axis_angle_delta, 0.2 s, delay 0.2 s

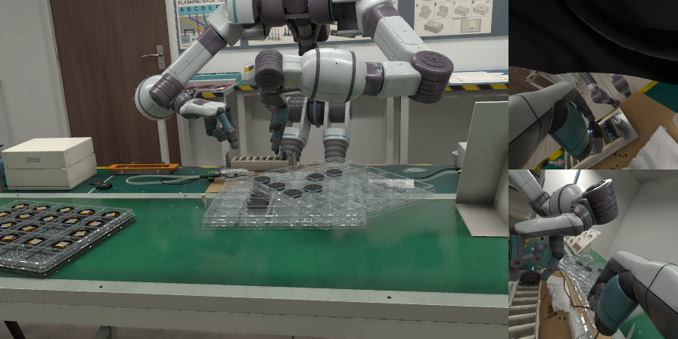R 642 -55 112, -1 45 -89, 40 82 41, 0, tips 30 54 100, 26 59 153, 8 54 93. L 505 32 88, 5 -12 -99, 98 17 3, 22, tips 22 -29 153, 22 -87 155, 8 -56 78. Base. Camera 1962 519 441, -90 -35 -27, -34 94 -6

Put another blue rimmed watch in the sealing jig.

right thumb: 0.0 0.1 0.0; index: 0.0 0.0 0.0; middle: 0.0 0.0 0.0
left position: 0.0 0.1 -2.3; rotation: 0.18 -0.96 0.21 1.1; gripper: 0.7; thumb: 0.1 -1.1 -0.2; index: 0.2 1.1 -0.3; middle: 0.0 0.0 0.0
base: 0.0 0.0 0.0
